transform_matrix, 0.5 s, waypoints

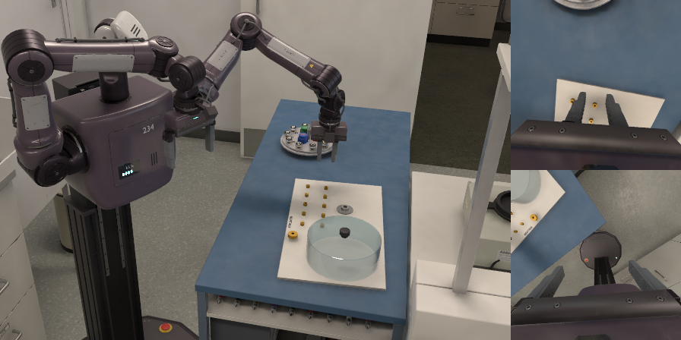R 306 37 1216, 0 0 -100, 0 -100 0, 110. L 281 610 973, 0 0 -100, 73 68 0, 33. Base. Camera 1333 -785 1952, -60 61 -51, 71 71 1
right matrix: 1.000 0.000 -0.001 0.306 0.000 -1.000 -0.003 0.037 -0.001 0.003 -1.000 1.216; gripper: 0.110
left matrix: -0.678 0.735 -0.005 0.281 0.735 0.678 -0.001 0.610 0.002 -0.005 -1.000 0.973; gripper: 0.033
base: 0.000 0.000 0.000

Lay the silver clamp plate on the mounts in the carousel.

right matrix: 1.000 0.000 -0.003 0.306 0.000 -1.000 -0.002 0.037 -0.003 0.002 -1.000 1.216
left matrix: -0.677 0.736 -0.002 0.435 0.736 0.677 -0.003 0.520 -0.001 -0.004 -1.000 0.933
